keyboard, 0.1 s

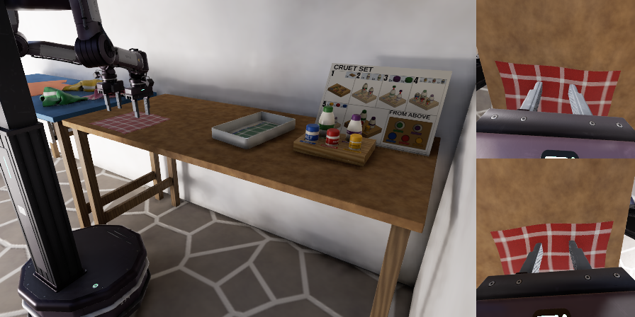R -424 376 1332, 0 100 0, -58 0 -82, 46. L -590 377 1449, 0 100 0, 58 0 82, 46. Base. Camera 1232, 0 41 91, 100 1 0

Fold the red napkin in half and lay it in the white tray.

R> d2 f10 w1 L> d3 f10 w2
